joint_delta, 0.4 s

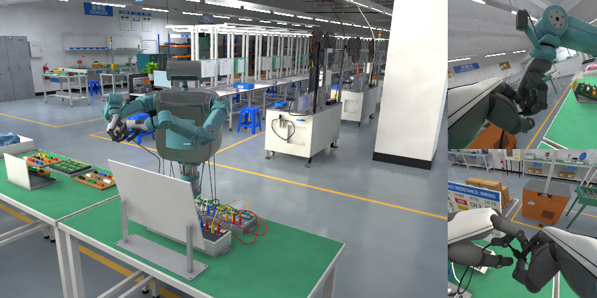R joints 81 21 -51 80 60 -87 78, 597 -62 376, -10 58 -81, 91 -27 -31, 0, tips 18 36 105, 19 56 107, 6 45 63. L joints 69 6 -32 65 80 -61 -16, 606 -51 397, 0 -63 -78, -58 64 -51, 15, tips 15 -26 125, 16 -68 125, 6 -44 74. Torso joints 379. Base. Camera 2000 950 832, -90 -32 -28, -34 94 1

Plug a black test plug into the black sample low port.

Rt503516491i504484489m500500500 L500500500500500500501492t500494500i500504500m500500500 B500500500
